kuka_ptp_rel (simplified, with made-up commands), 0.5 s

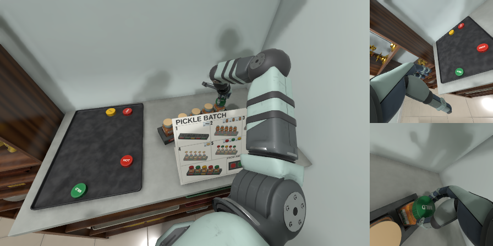R joints 133 45 2 78 49 -3 14, 474 -607 118, 2 1 -100, 17 -98 -1, 48, tips 12 7 105, 20 68 105, 6 67 105, -9 36 47. L joints 170 54 55 138 73 -17 -11, 379 228 321, 0 0 -100, -100 0 0, 81, tips 13 10 103, 18 -89 104, 3 -89 105, -11 -90 102. Torso joints 710. Base. Head -39 49. Camera 114 -49 641, 51 -41 -75, -63 -78 0

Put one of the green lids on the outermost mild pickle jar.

R: PTP_REL {A1 -10.55, A2 -5.91, A3 4.05, A4 -13.16, A5 10.44, A6 -11.76, A7 12.61}
R: GRIP(33.4)
L: PTP_REL {A1 0.16, A2 0.04, A3 0.09, A4 0.15, A5 0.07, A6 -0.13, A7 0.12}
